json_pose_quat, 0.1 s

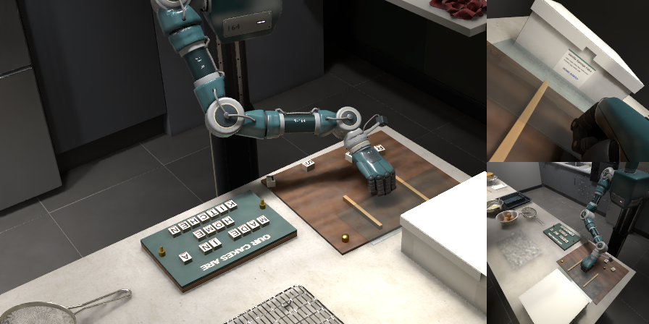R 474 256 8, 26 7 -96, 94 23 27, 0, tips 17 36 106, 20 42 64, 5 40 64, -10 40 66, -21 39 60. Base. Camera 1938 -491 1268, -80 20 -57, 29 95 -7
{"arm": {"position": [0.474, 0.256, 0.008], "rotation": [0.081, 0.613, 0.778, 0.109], "gripper": 0.000, "thumb": [0.017, 0.036, 0.106], "index": [0.020, 0.042, 0.064], "middle": [0.005, 0.040, 0.064], "ring": [-0.010, 0.040, 0.066], "little": [-0.021, 0.039, 0.060]}, "base": [0.000, 0.000, 0.000]}

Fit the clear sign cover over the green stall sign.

{"arm": {"position": [0.479, 0.255, 0.006], "rotation": [0.084, 0.613, 0.778, 0.110], "thumb": [0.017, 0.038, 0.106], "index": [0.020, 0.041, 0.064], "middle": [0.005, 0.041, 0.065], "little": [-0.021, 0.039, 0.059]}}
